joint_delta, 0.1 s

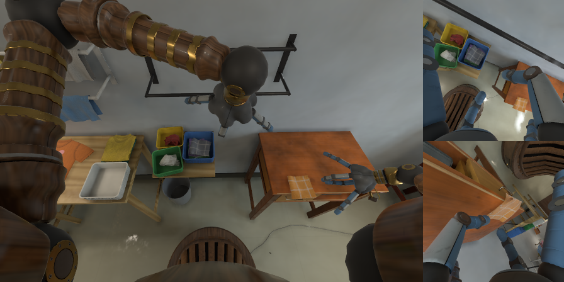R joints 100 80 -124 85 132 -61 -123, 425 -589 58, 20 66 -73, -1 74 67, 29, tips 0 -24 179, 146 0 158, 0 24 179, -146 0 157. L joints 18 106 -85 132 -101 95 95, 510 -61 442, 47 0 -88, 83 -33 45, 60, tips 0 39 179, 145 0 158, 0 -40 179, -146 0 158. Torso joints 405. Base. Head 0 54. Camera 108 -5 859, 58 0 -82, 0 -100 0

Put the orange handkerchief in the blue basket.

R500503501502499500502502t500498500i500500501m500502500r500500500 L491499493502494501510501t500501500i500500500m500499500r500500500
